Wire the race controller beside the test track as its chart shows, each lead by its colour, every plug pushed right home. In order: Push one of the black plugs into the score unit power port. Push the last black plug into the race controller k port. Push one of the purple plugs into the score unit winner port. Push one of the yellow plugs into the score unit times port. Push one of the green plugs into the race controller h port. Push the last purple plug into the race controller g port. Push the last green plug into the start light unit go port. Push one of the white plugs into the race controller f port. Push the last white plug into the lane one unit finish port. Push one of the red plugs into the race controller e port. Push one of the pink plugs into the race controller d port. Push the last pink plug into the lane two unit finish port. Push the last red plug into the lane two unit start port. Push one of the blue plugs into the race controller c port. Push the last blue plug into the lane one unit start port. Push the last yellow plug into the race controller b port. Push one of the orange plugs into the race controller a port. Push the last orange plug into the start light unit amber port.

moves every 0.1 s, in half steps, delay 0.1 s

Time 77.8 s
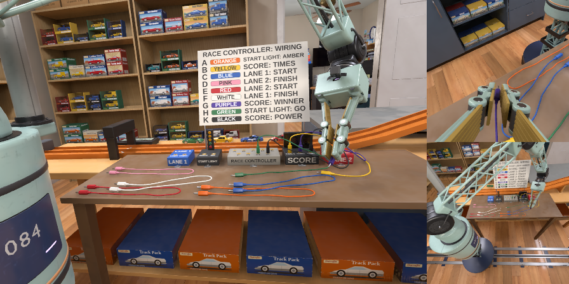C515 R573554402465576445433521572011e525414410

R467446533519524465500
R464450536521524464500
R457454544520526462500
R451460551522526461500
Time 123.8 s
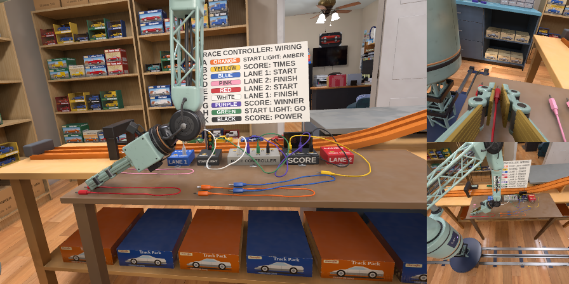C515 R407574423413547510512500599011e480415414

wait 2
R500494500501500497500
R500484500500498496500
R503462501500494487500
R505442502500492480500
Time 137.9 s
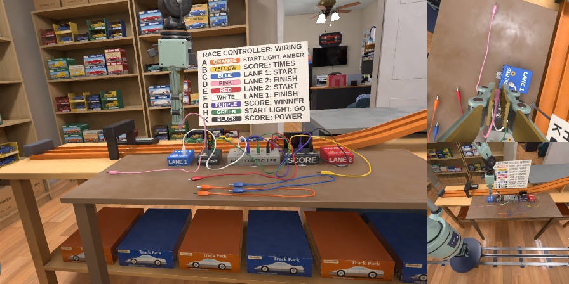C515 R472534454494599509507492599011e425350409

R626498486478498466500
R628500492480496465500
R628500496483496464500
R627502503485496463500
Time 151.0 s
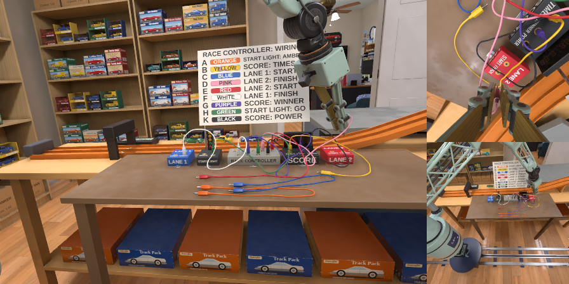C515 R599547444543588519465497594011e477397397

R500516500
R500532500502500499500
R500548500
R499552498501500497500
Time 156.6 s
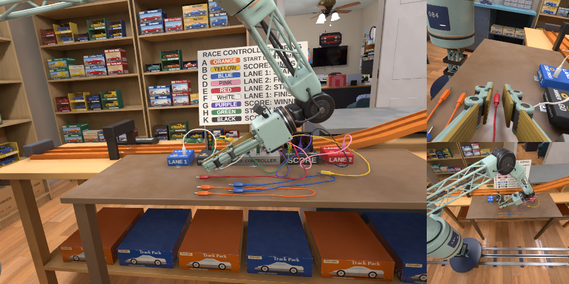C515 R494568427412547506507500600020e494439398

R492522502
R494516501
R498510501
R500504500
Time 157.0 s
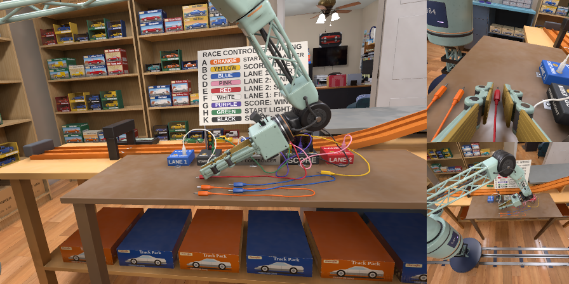C515 R492573428412547507508500600020e495442399

R500502500500500500480
hold
hold
hold
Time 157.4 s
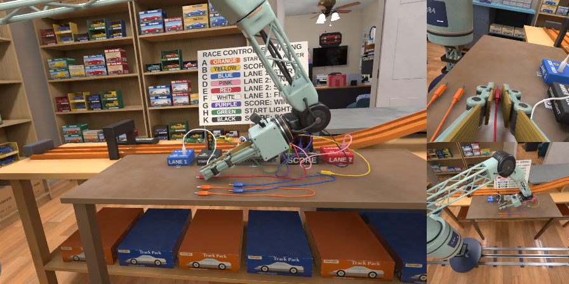C515 R492574428412547507508500600012e495443399

R500498500499500498500
R500494500
R500484500499500494500
R500462500500498485500
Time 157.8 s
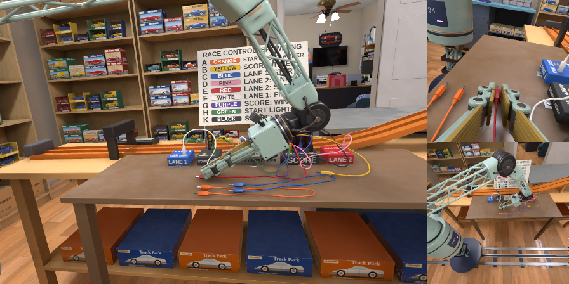C515 R492573428412547507508500600011e495442399

R500438500501498478500
R507420501500496471500
R517414503498496468500
R528410507498496468500
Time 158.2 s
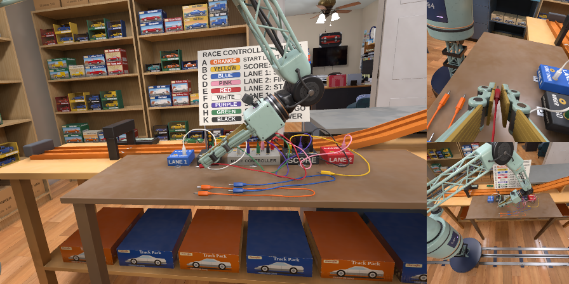C515 R492562428420559507507498600011e488420398

R556410512499496463500
R587414513498494457500
R612432514498494453500
R626454515500496452500
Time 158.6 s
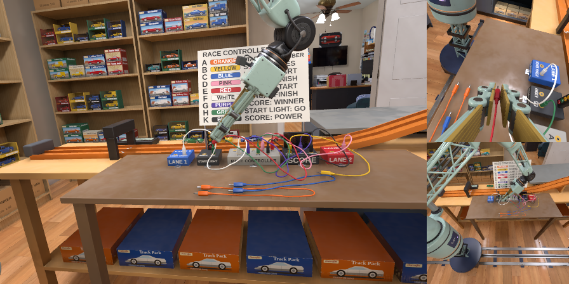C515 R504542430439579504504497600011e475394397

R634472513502496451500
R637482512501496449500
R637488512499496445500
R638494513499496445500
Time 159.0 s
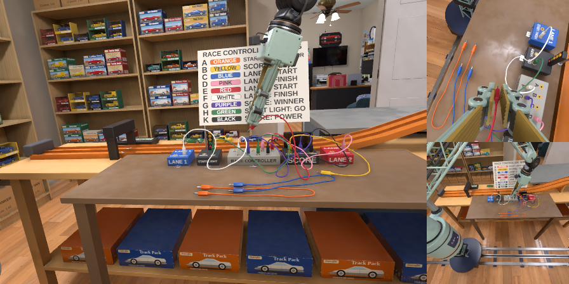C515 R532534433469595503499496600011e469385397

R639496515499496445500
R638498518501496445500
R637500525501496445500
R634506533501496445500
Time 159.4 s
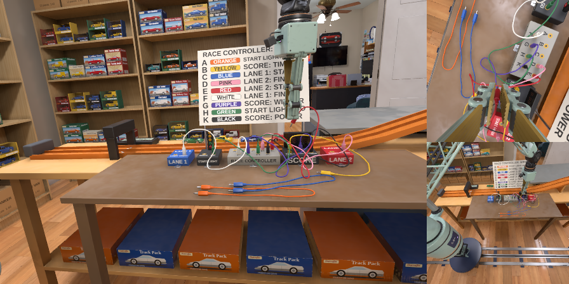C515 R561533436503600503495497600011e467383398

R620526540500496447500
R597546539500498452500
R562560529500498462500
R528560518501498473500
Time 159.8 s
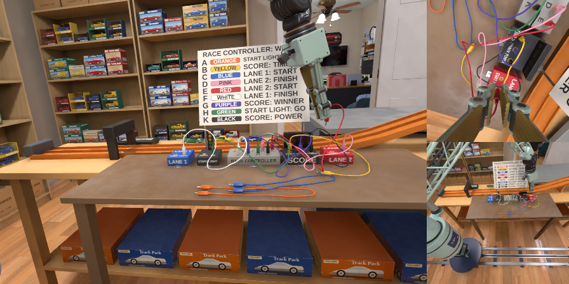C515 R587538444535593504491499600011e469389404

R507546506
R501526502501500493500
R499512498
hold
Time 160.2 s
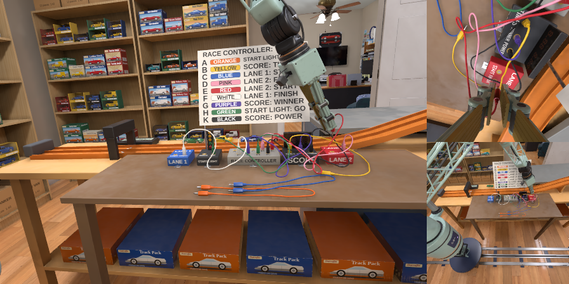C515 R591546447547588505491500600011e470393407

hold
hold
hold
hold
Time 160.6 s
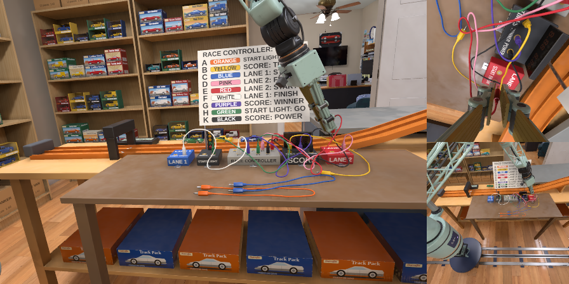C515 R590547447547588505491500600011e471393407

R500502491
R500506485499500498500
R502518479498498496500
R502530479
R500542487499500498500
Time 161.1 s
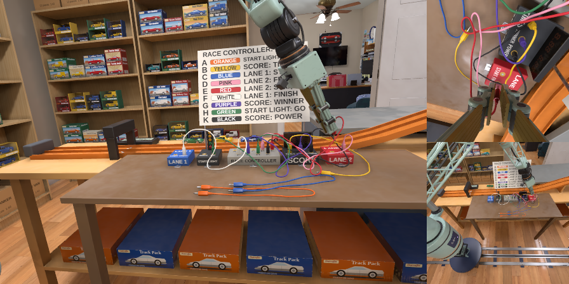C515 R590549444548588505490500600011e471394406

R500548496
R501540502
R500526504
R497512512
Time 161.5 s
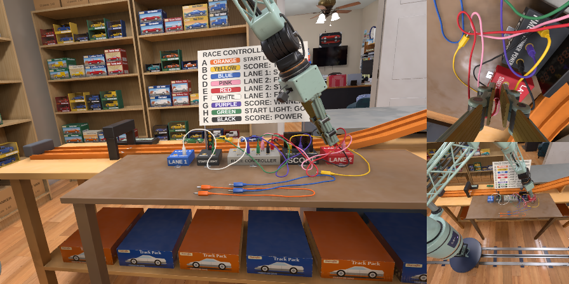C515 R591558442549587504490501600011e474399407

R498504519
R500500520
R500500515
R500504509
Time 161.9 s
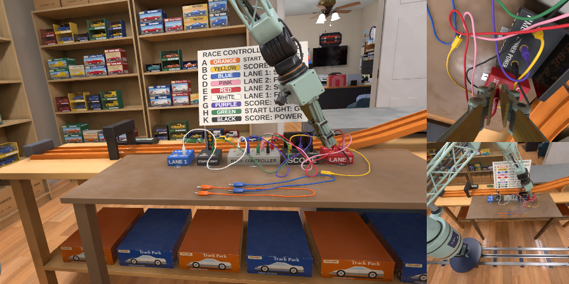C515 R590560446549587504490501600011e475401409

R499506503
R500508500
R500510500
R497514499
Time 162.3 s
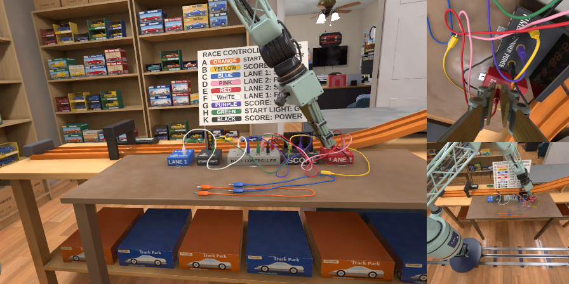C515 R590561447549587505490501599011e475402410

R497516499
R499520498
R500522500
R499524498
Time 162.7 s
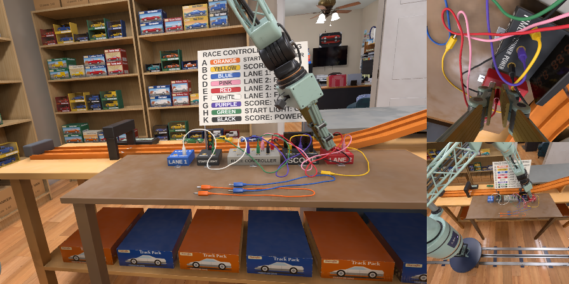C515 R590563447549587505490500599011e475403410

R497524499
hold
hold
R497510499
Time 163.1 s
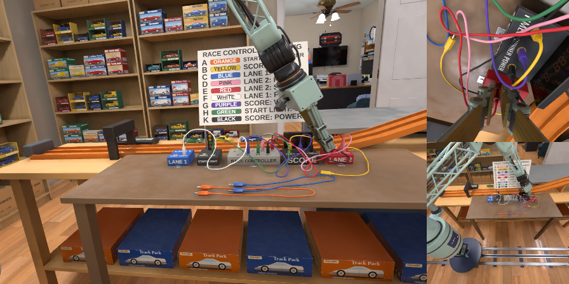C515 R590564447550586505490500599011e476404410

R497502499499500503510
R497502499499500503509
hold
hold
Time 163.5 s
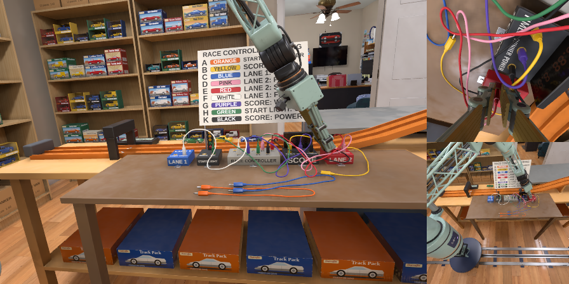C515 R590564447549587504490501599014e476404410

R500498500
R498492501
R497484499501500502500
R493462499500502504500
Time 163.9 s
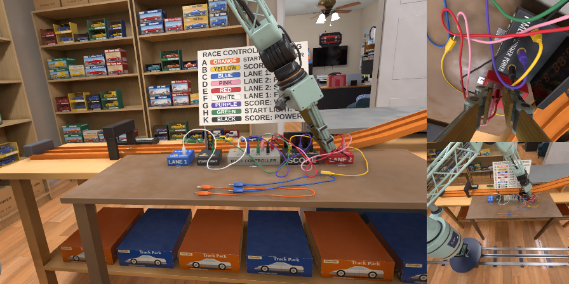C515 R590564447549587504490501599020e475403410

R488442497500502509500
R481424493500502513500
R477416489500502520500
R467418480501502526500
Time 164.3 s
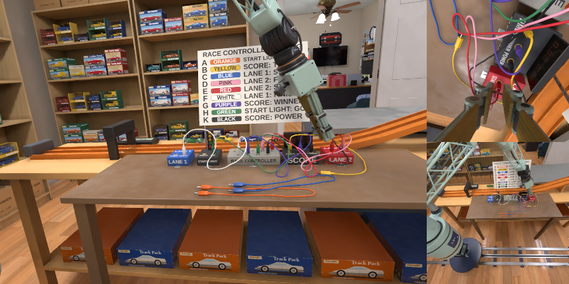C515 R588552446544590504491500600020e472395408

R448424463501502535500
R430438444501504546500
R413462436502506552500
R404486434502506556500
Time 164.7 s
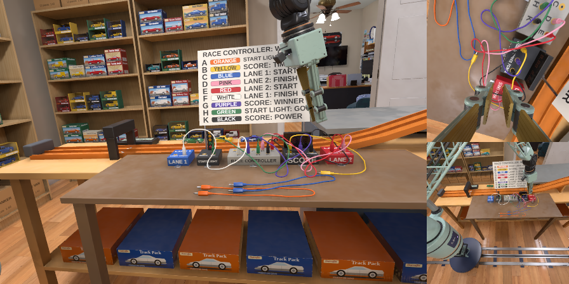C515 R577536438523597503494498600020e468385400

R398500432502504556500
R398506432500504557500
R397512433501506559500
R399518434501506559500
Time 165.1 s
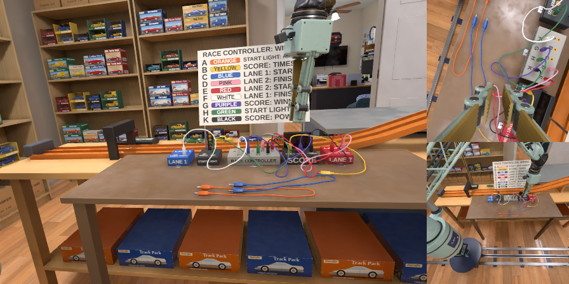C515 R556534424487599504498496600020e472387391

R399524434501506559500
R402536435501506559500
R407552437501504559500
R419564445500504557500
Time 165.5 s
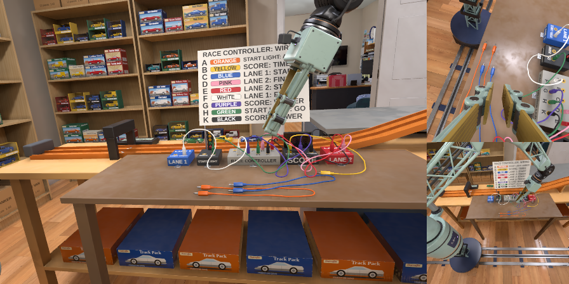C515 R535539410451587506505496600020e482398383

R439574458500504553500
R454580466499504547500
R469580475500502542500
R483574486500502538500
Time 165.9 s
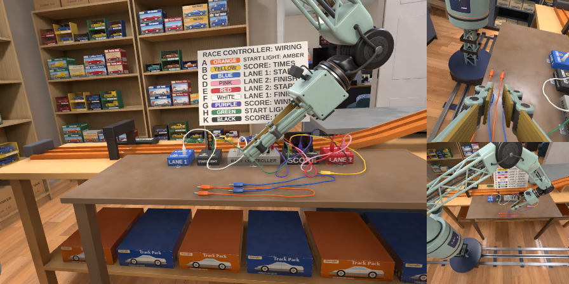C515 R521553401424564509509498600020e495425377

R492556493499502527500
R496534495499502516500
R497512497
R500506500501500502500
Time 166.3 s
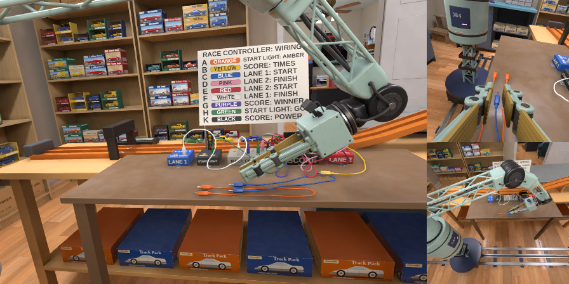C515 R519565399413548510511500599020e502450376

R499502498501500502500
R500502500
hold
R496504502
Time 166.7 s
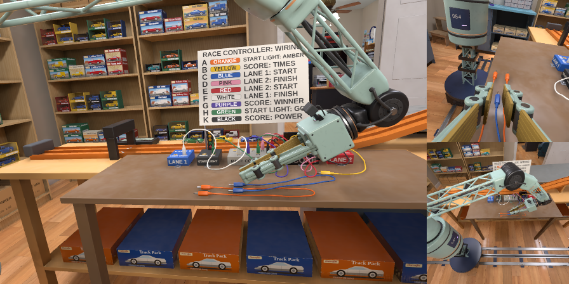C515 R519566398412547510511500599020e502452376

R494510501
R490518502
R488524503500502500500
R488528503
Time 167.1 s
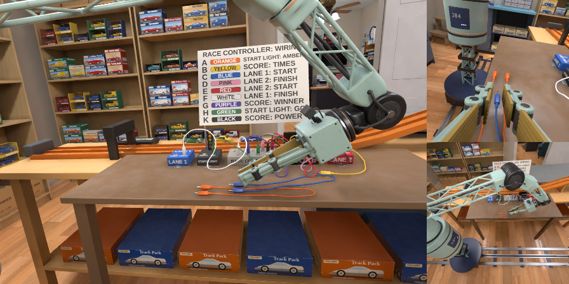C515 R518568399412547510511500599020e502453376

R492524502
R496518502
R498512501
hold
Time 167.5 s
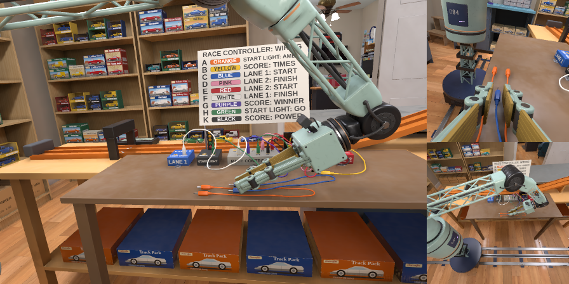C515 R516573399412546511512500599020e503455376

hold
R498504501499500498490
R498504501499500498490
R500504500500500500490
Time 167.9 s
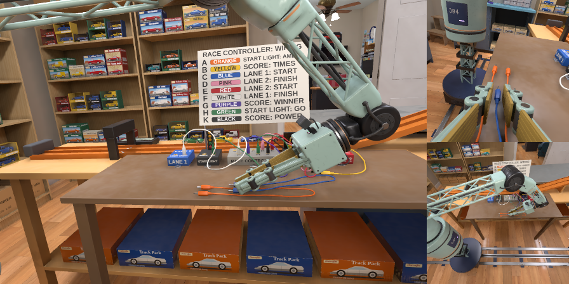C515 R516573399412547511512500599019e503455376

R500504500500500500493
R500504500500500500494
R500502500500500500494
R500502500500500500494
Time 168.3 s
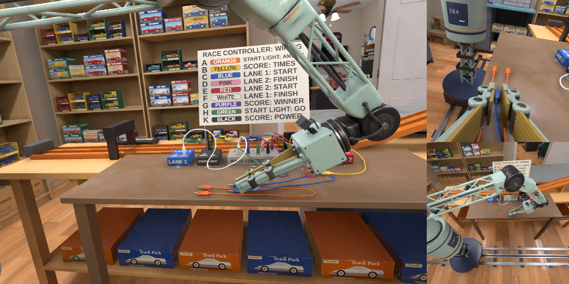C515 R516573399412546510512500599011e503456376

hold
hold
R499496498499500494500
R497488499498502490500
R496472502495502480500
